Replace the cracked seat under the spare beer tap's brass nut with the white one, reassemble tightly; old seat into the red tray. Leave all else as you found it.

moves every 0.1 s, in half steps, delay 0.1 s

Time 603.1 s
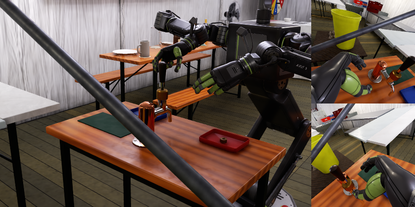C518 R512567569484564425402500521059t515510625i524584625m507584625r490540566l479539559e513530669 L539568519446564554571500571050t515486625i524421625m506421626r490460566l479461559e655562525

hold
hold
hold
hold
hold
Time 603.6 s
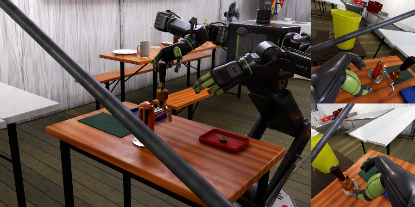C518 R512567569484564425402500521059t515510625i524584625m507584625r490540566l479539559e513530669 L539568519446564554571500571050t515486625i524421625m506421626r490460566l479461559e655562525

done
